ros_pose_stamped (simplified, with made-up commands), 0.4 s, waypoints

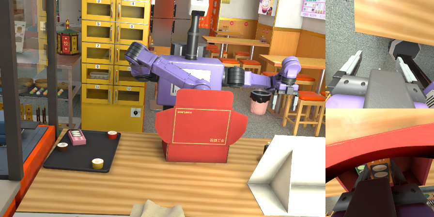R 495 -7 81, -1 -1 -100, 6 -100 1, 54. L 247 461 164, 0 1 -100, 0 -100 -1, 94. Base. Camera 1809 -247 650, -94 7 -32, 4 100 8
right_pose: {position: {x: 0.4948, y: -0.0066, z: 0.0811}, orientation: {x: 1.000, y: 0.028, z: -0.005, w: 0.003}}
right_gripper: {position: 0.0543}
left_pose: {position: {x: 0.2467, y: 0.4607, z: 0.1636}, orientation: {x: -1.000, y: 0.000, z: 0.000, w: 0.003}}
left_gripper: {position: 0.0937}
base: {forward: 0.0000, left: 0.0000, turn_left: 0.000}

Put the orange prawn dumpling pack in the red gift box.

right_pose: {position: {x: 0.4955, y: -0.0073, z: 0.0262}, orientation: {x: 1.000, y: 0.028, z: 0.000, w: 0.001}}
right_gripper: {position: 0.0483}
left_pose: {position: {x: 0.2466, y: 0.4600, z: 0.1640}, orientation: {x: -1.000, y: 0.000, z: 0.000, w: 0.003}}
